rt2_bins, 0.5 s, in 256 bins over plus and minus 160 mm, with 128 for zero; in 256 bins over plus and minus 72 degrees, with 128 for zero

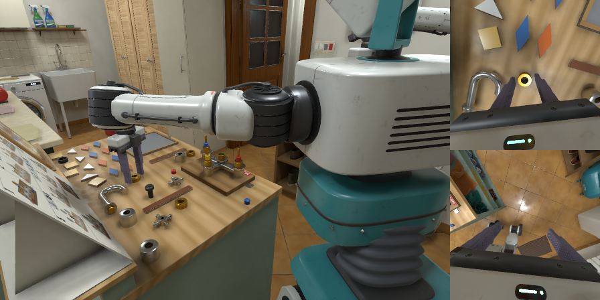R 384 -216 260, 0 0 -100, 0 -100 0, 128. L 466 571 21, 0 0 -100, 85 -53 0, 54. Base. Camera -369 389 481, 89 -16 -42, -18 -98 -2

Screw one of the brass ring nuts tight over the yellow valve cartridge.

0 128 128 128 128 128 128 0 128 129 125 128 128 128 206 128 128 128
